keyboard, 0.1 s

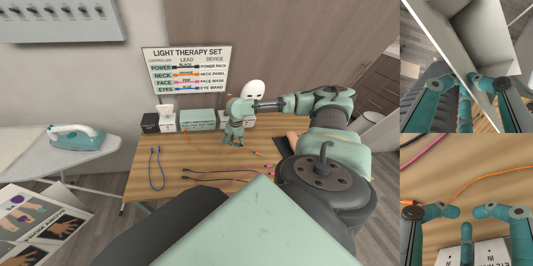R 176 566 439, 10 99 3, -64 4 77, 22, tips 0 -19 133, 16 9 132, -17 10 133. L -532 316 -60, -3 100 2, -82 -4 57, 0, tips 0 9 145, 5 -4 145, -5 -5 145. Base. Head -35 48. Camera 1483, 0 75 67, 100 0 0

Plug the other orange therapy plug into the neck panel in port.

R> d12 f1 s2 e4 x1 L> z29
